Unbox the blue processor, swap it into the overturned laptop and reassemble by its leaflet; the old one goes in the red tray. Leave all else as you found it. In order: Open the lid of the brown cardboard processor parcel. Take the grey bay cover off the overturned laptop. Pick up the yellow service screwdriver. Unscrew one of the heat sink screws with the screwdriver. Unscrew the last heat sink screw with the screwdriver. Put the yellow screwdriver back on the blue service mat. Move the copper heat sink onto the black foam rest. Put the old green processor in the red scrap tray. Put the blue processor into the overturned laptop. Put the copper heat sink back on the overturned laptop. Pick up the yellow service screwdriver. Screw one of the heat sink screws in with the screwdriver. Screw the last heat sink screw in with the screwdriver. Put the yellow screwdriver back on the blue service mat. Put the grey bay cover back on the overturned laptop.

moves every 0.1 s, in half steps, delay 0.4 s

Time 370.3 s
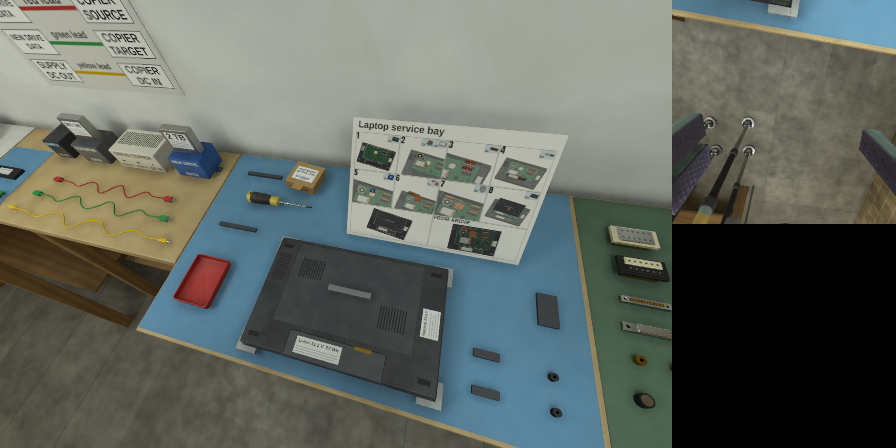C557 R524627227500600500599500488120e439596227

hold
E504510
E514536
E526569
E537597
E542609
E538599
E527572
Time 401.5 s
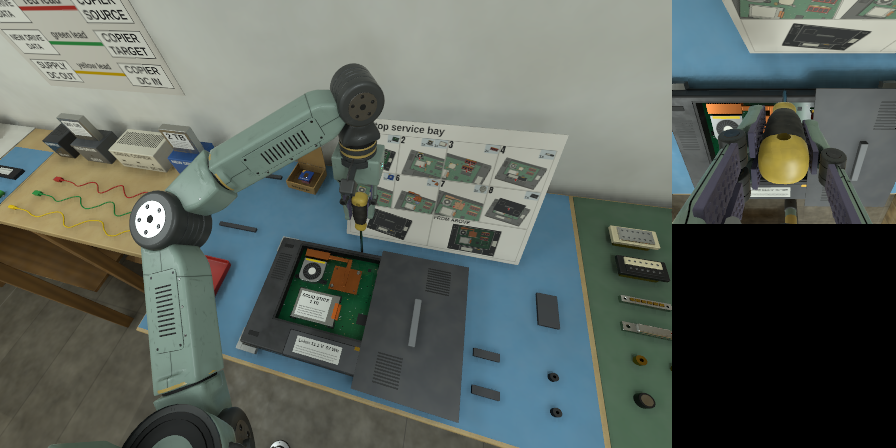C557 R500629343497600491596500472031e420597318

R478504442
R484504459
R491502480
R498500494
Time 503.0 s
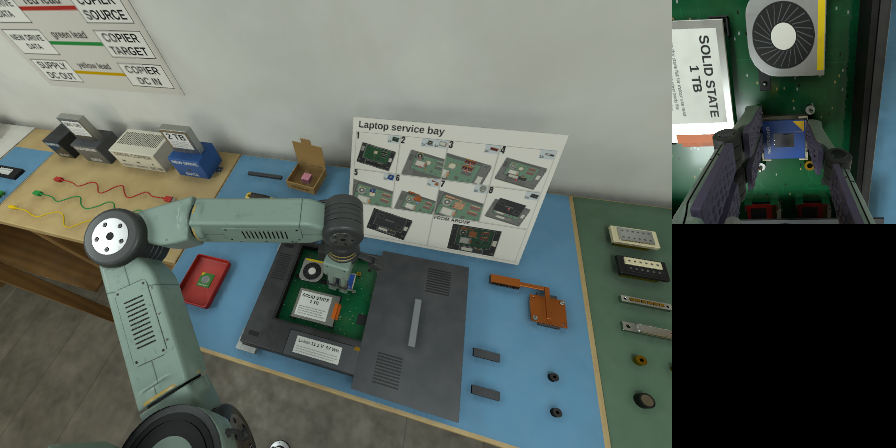C557 R486668322489599503531501595041e403602315

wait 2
R500496500
R500488500
R500476500
R502466499500502500537
R514458497500506500500
R532456495498512501500
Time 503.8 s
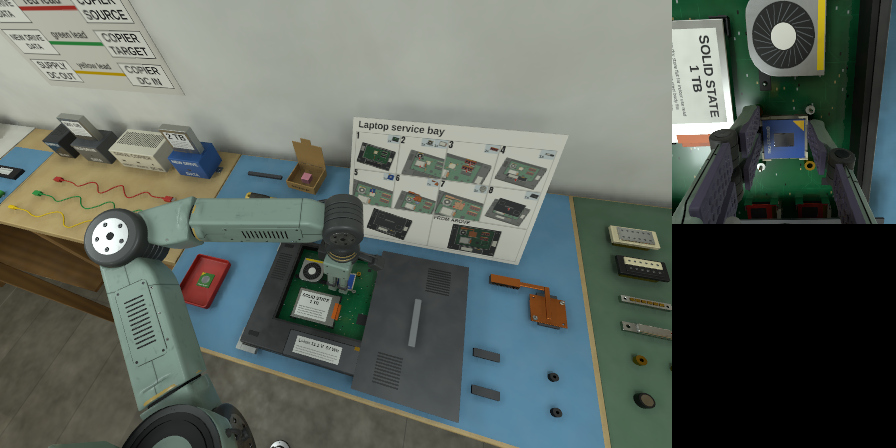C557 R486667322489599503531501595041e403602314

R566474490497526499500
R592494485497536499500
R604504483497542499500
R608504482497542497500
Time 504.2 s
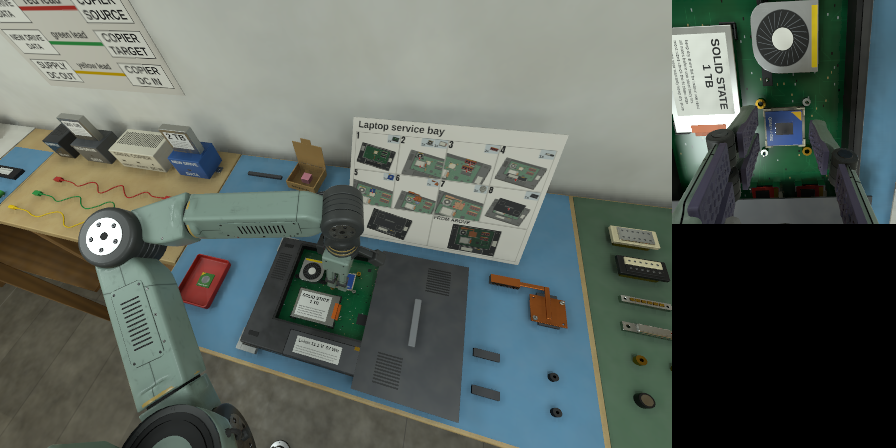C557 R488659322489599503534501594051e406599314

R608504482497542497500
R606504482499542496500
R608504482499544496500
R608504482497544497500
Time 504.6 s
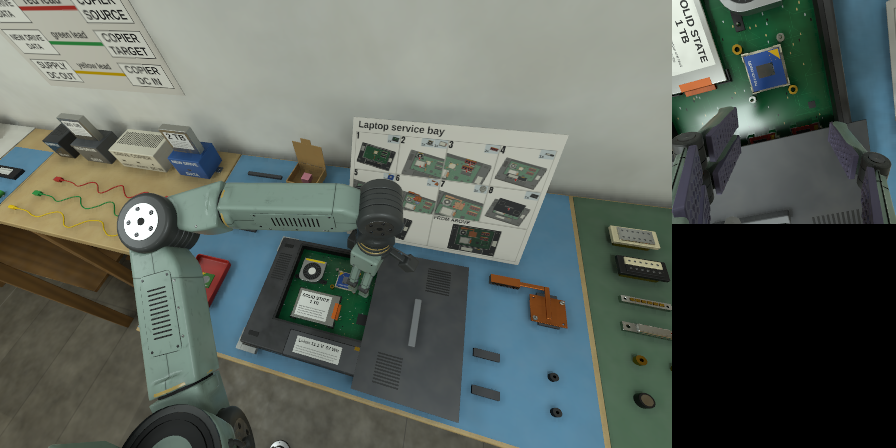C557 R508657318490599503558503582078e427600321

R606502482497542497500
R606504482498542494500
R606504482498542494500
R607504484499542496500
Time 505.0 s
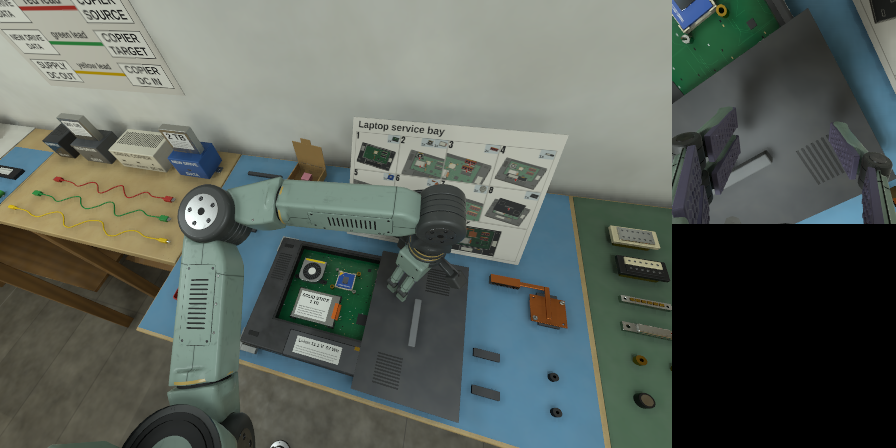C557 R531658314493600504580504559078e449603323

R607504484499542496500
R606504482499542496500
R604504483499542496500
R605504485498542494500
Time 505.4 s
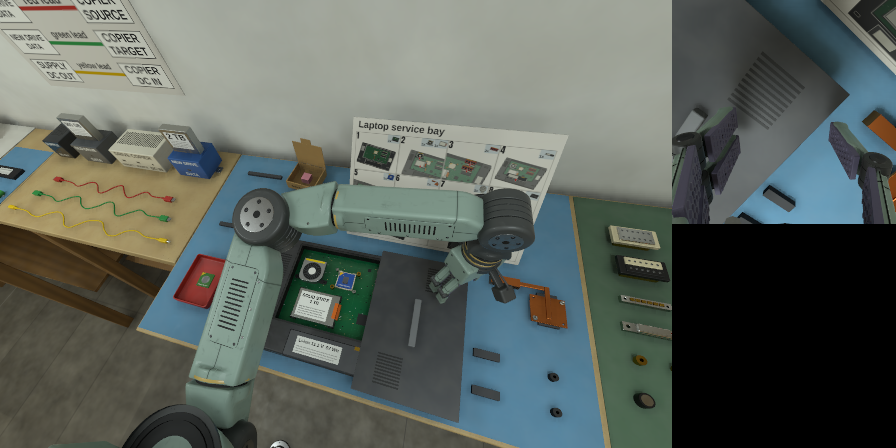C557 R554658310496600503595503532078e470607320

R603504486496540495500
R597502486499538496500
R576502487501530496500
R552502492501522496500
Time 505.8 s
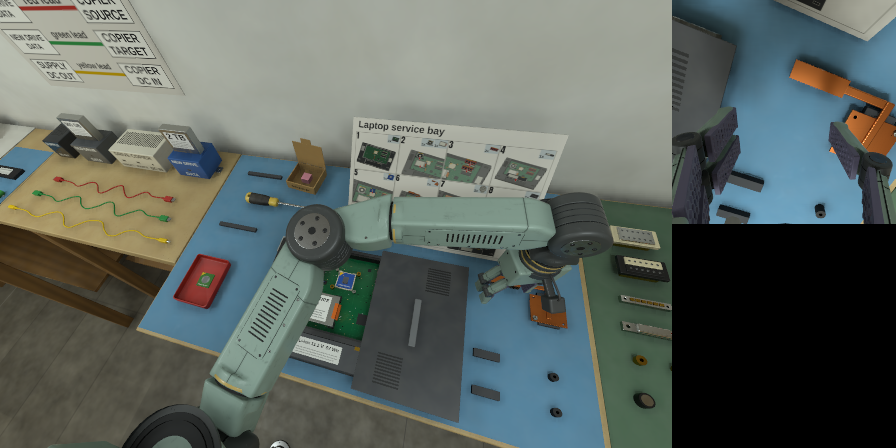C557 R577659306498600501600502500078e491611310

R527502499
R509500501
hold
R501500502
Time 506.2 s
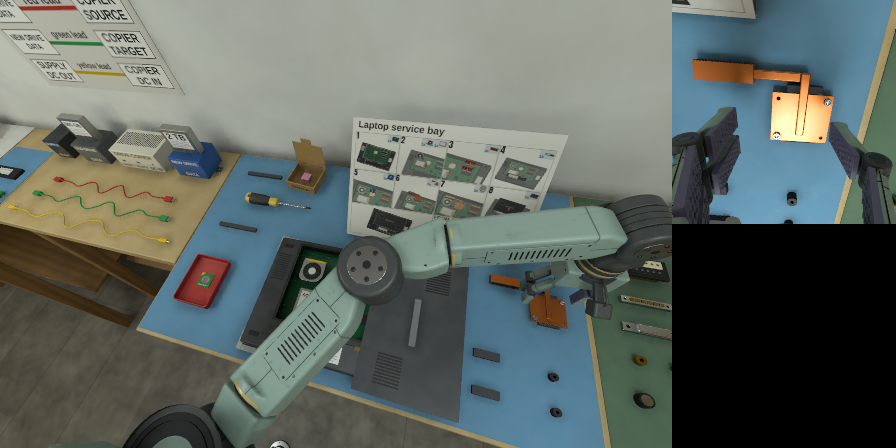C557 R595660303500600500597500475078e508614296

R501504502
R501522502
R499542503
R501550502
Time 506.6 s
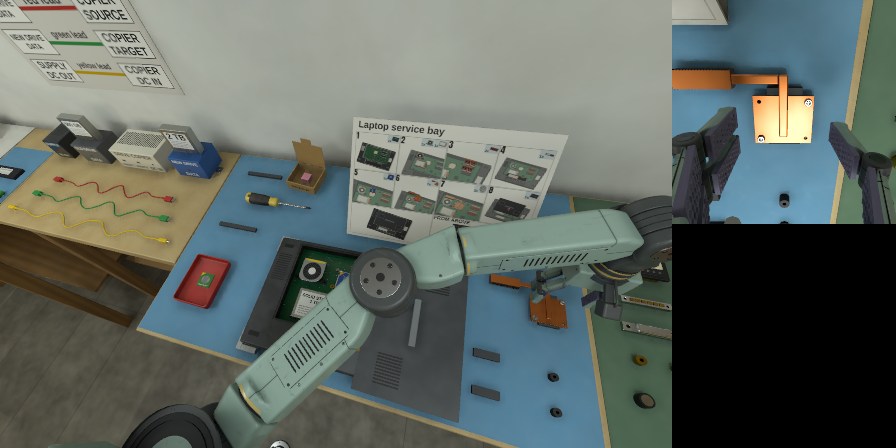C557 R597660303500600500596499472078e508614295

R501546502
R500536500
R500524500
R500512500
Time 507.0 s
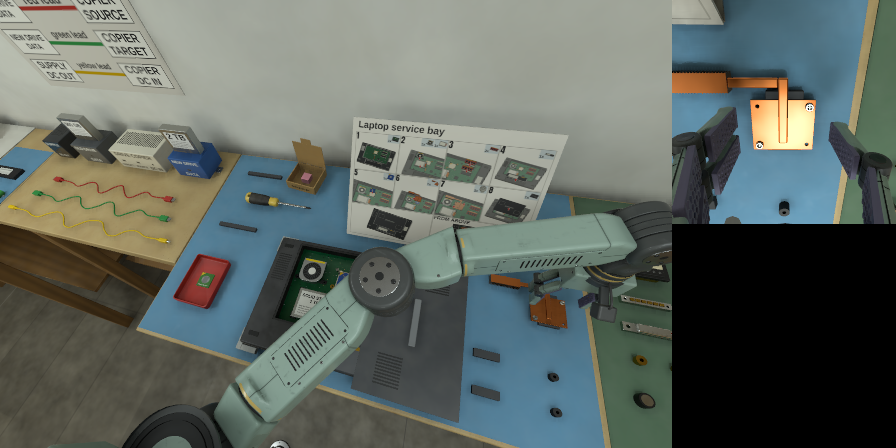C557 R597666303501600500596499472078e508618297

hold
hold
R500500500500500500480
hold
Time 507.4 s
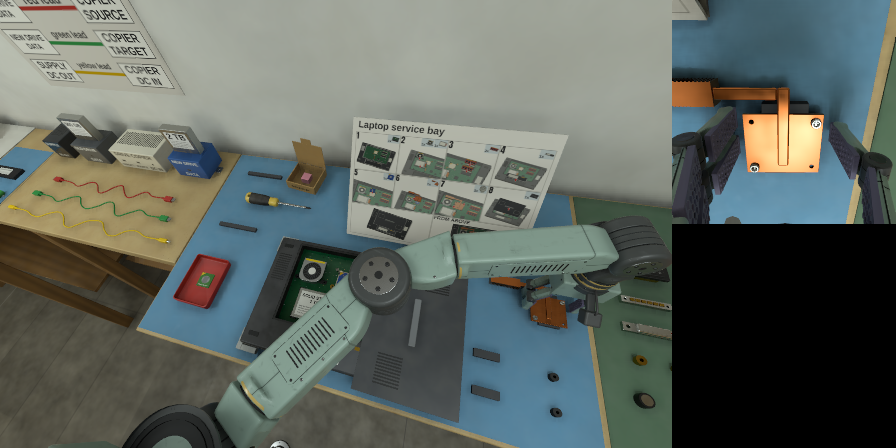C557 R597673303501600500596499473078e507620298

hold
hold
hold
hold
hold
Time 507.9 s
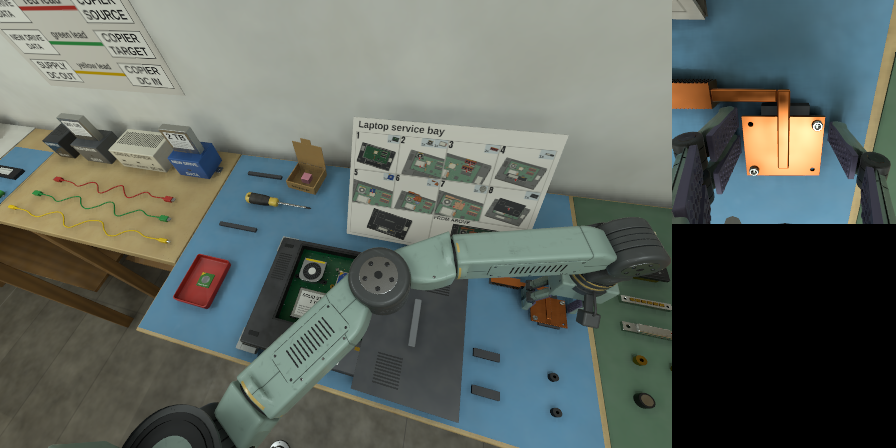C557 R597673304501600500596499473070e507620298

hold
R500498500
R500494500
R500490500
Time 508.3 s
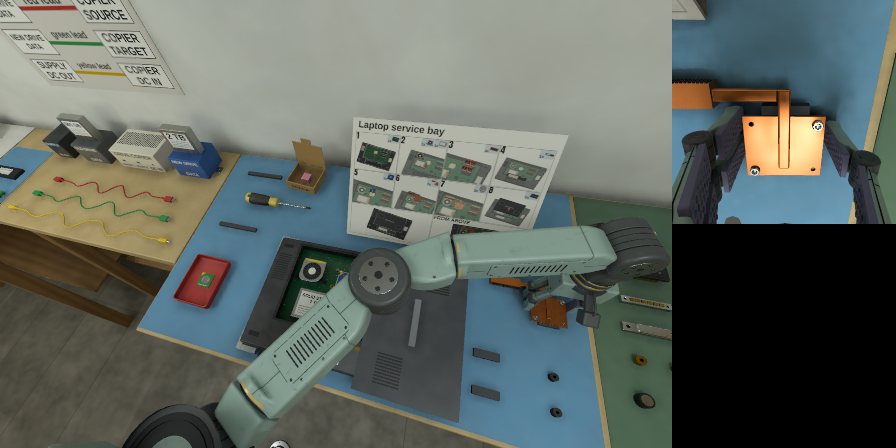C557 R597673304501600500596499473067e507620298

hold
hold
hold
R500492500
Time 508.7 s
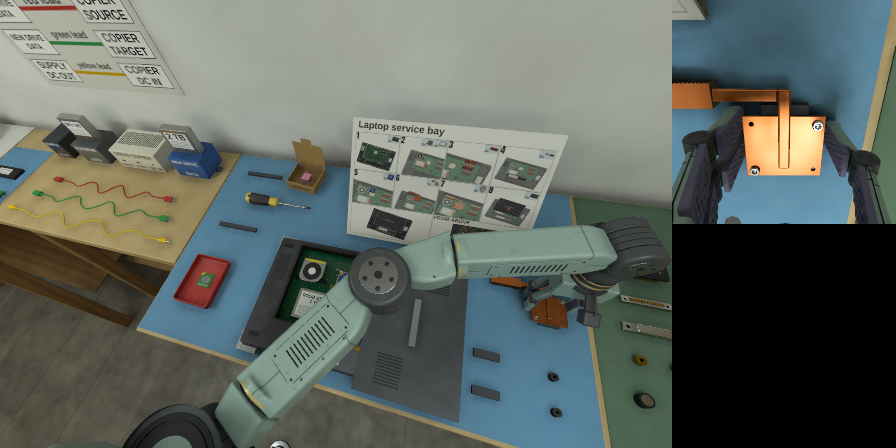C557 R597672304501600500596499473067e507620298

R499480498
R496456499
R486440503
R456442509501500502500
R423456516
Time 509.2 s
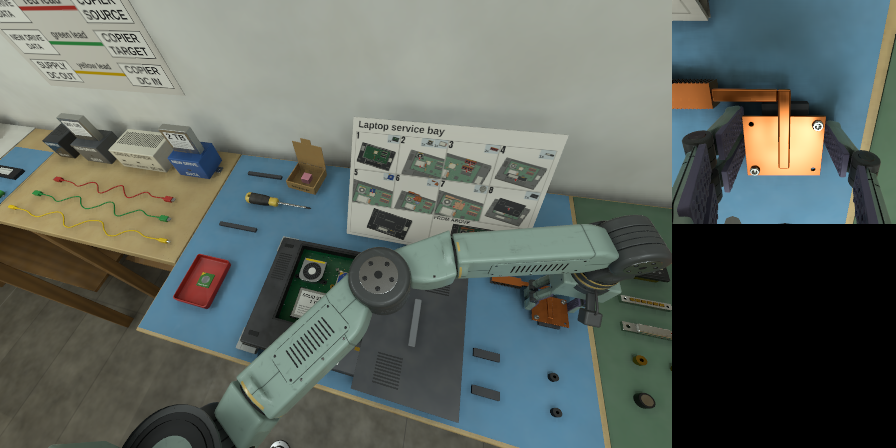C557 R597670304501600500596499473067e507619298

R402474521
R393490522
R393500520
R391500521
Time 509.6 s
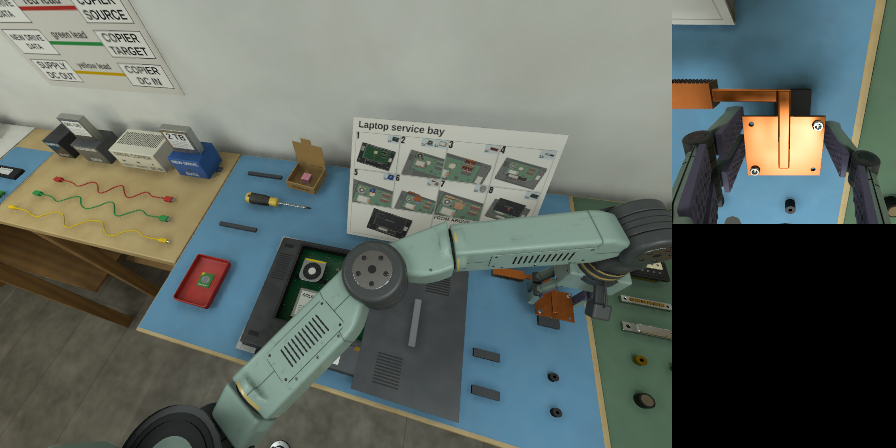C557 R591659304500600501596500472067e499612304

R391498521
R393498520
R391500521
R393498522
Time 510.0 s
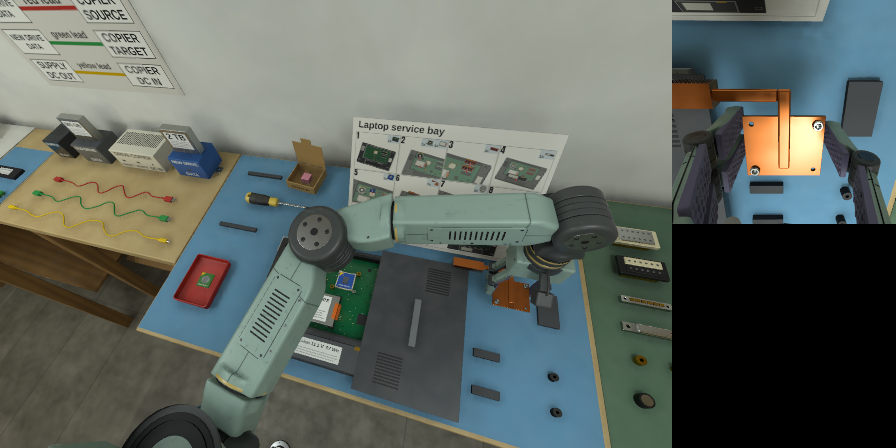C557 R568657309501600501596499472067e476610318

R390498523
R391498521
R391500521
R391500521
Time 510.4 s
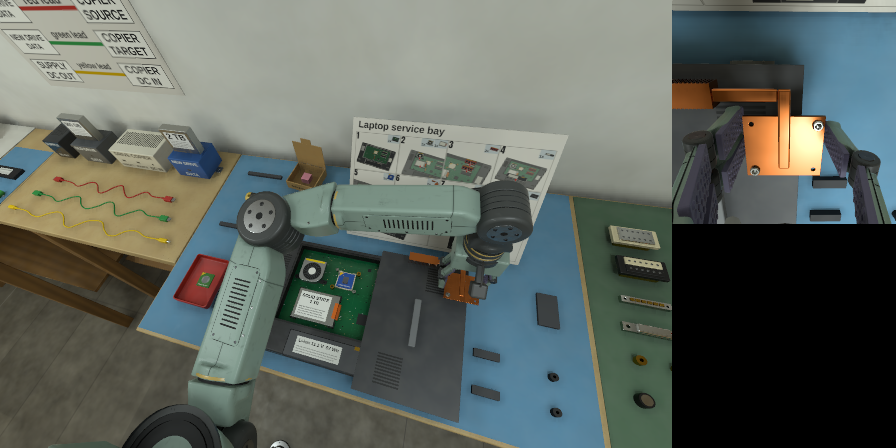C557 R545657314501600501596499472067e453610325

R391500521
R393498520
R395498521e393486467
R401500519e400482461
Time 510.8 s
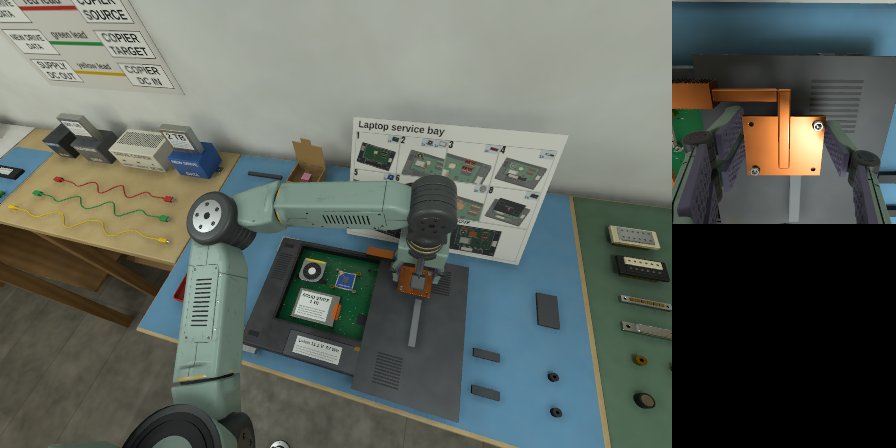C557 R522657318501600501596500472067e430611325

R420498515e423494467
R444498511
R472500505
R490500501
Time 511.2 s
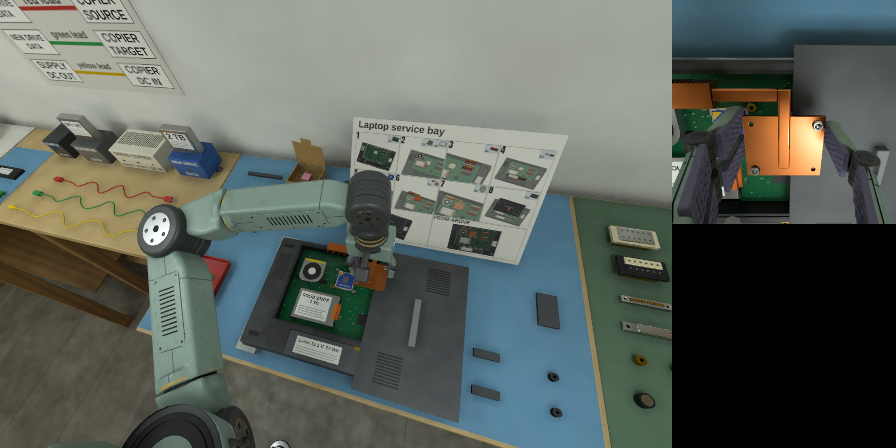C557 R499656323500600500596500472067e407610319

hold
hold
R501520502
R501538502
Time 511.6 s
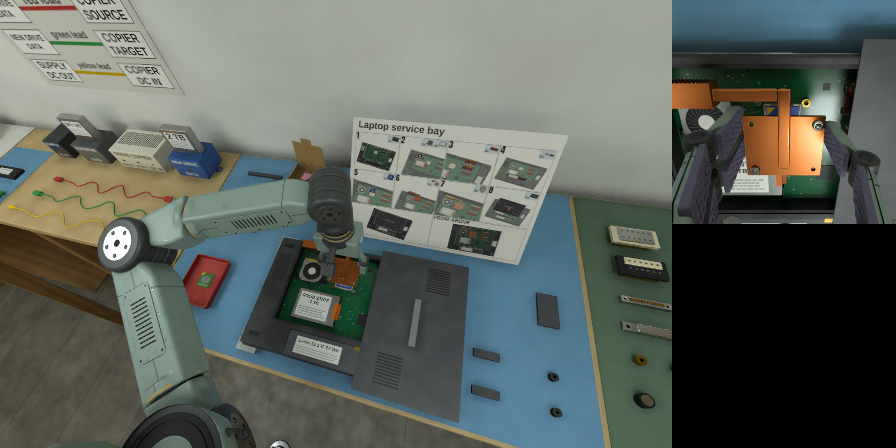C557 R489656324500600500596500473067e401611316

R500544500
R500538500
R500528500
R502522499
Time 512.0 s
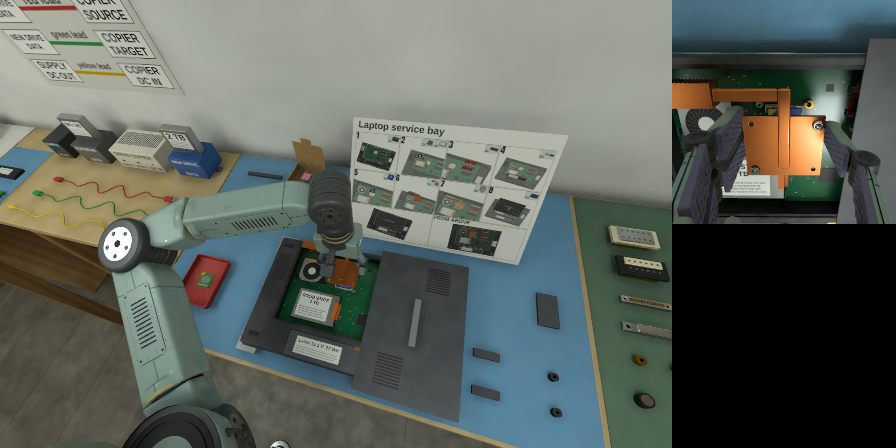C557 R489660325500600500596500472067e400613317

R500516500
R500514500500500500510
R500508500500498500509
hold
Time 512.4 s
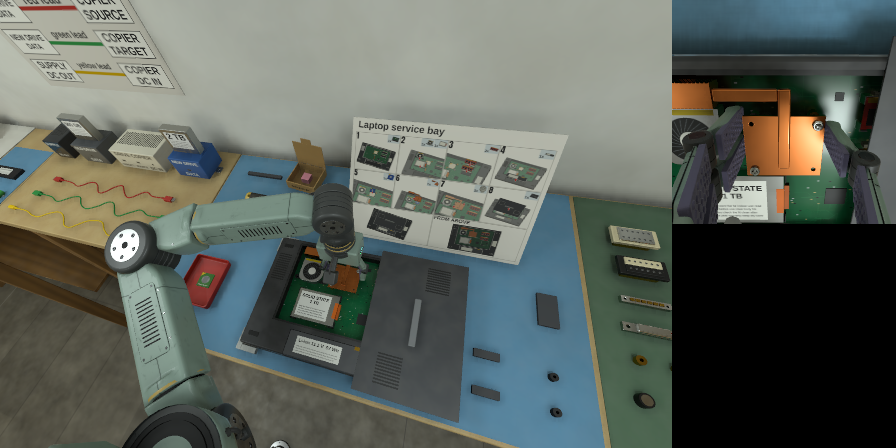C557 R489667325500600500596500473067e400616317

R500500500500500500500
hold
hold
R500494500
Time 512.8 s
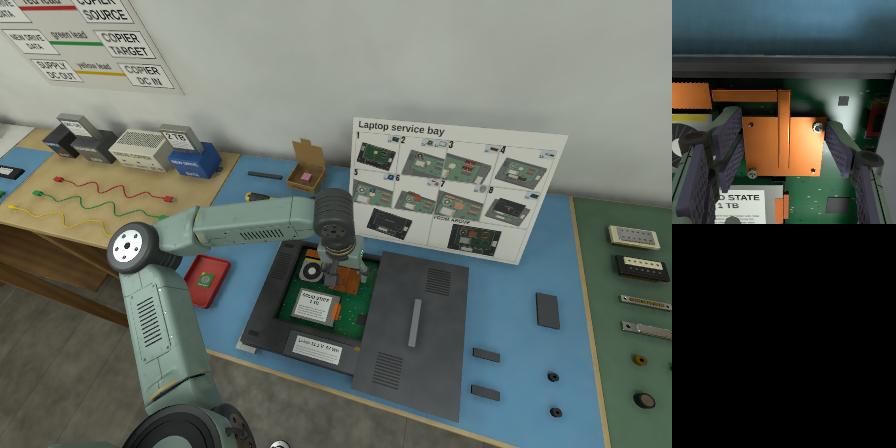C557 R489669325500600500596500473076e400617317

R500486500
R500474500
R498464501500498500470
R489456512500492500500
R477454525500484500500
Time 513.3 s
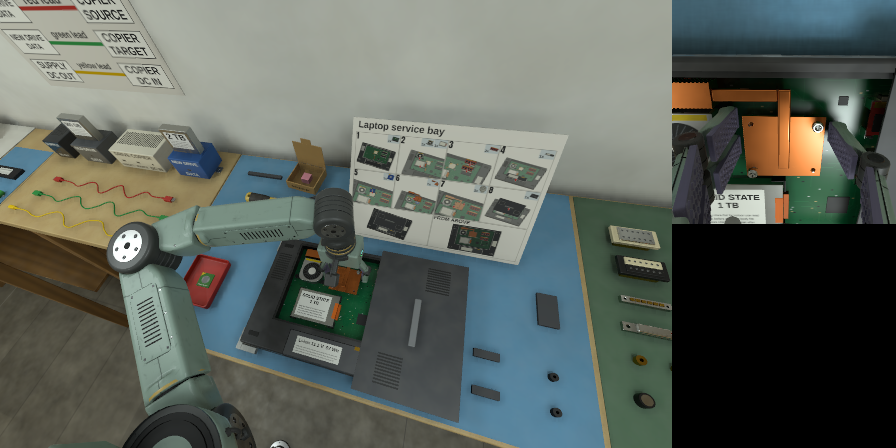C557 R489668325500600500596500473076e400617317

R455468547500468500500
R434486567500452500500
R424494579500444500500
R424496581500444500500
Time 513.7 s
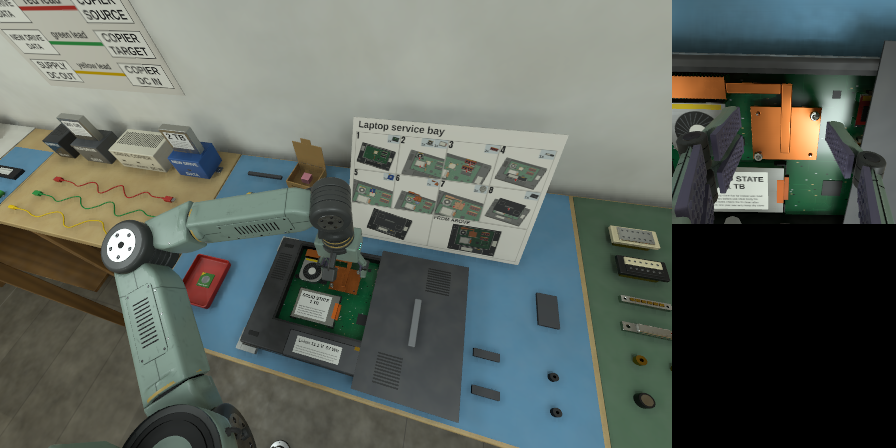C557 R488660326500600500597500477065e398612316

R422496582500444500500
R424496579501446502500
R426496579501446502500
R426496580501444502500
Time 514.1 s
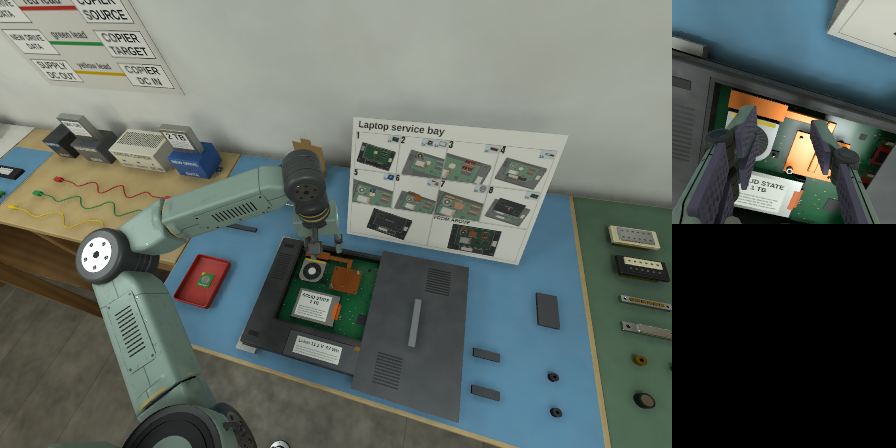C557 R474656341501600500599500512046e389612310

R424496581503444501500
R424496579503446501500
R426496579502446499500
R426496580500444500500
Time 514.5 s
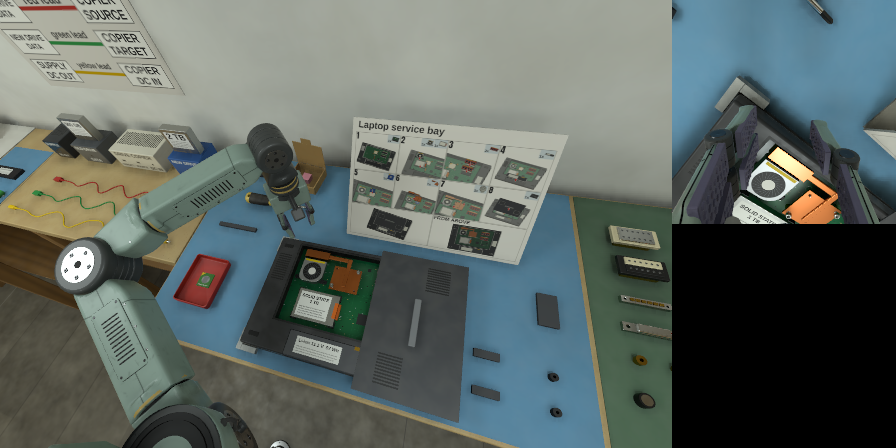C557 R458656358500600499586500551046e386611306

R429496577501446502500
R437496568503452501500
R449496556503462501500
R466498537503476501500
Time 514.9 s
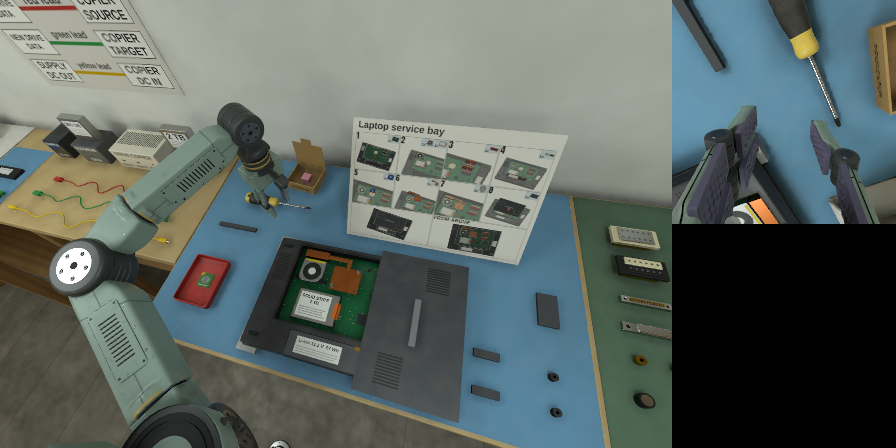C557 R441655376501600499558500582046e386610307

R484500520503488501500
hold
hold
R502500499501500502500
